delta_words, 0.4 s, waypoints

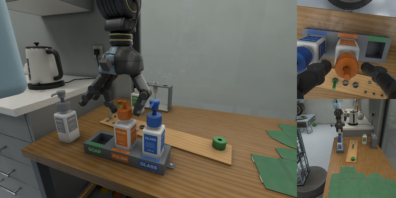R -71 167 415, 0 100 1, -96 0 30, 54, tips 0 -40 176, 30 125 156, 0 37 178, -30 125 157. Base. Camera 339, 0 32 95, 100 0 0

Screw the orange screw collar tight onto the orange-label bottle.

R up 2 ccw 49 open 1t500501500i500498501m500499500r500500500 B500500500
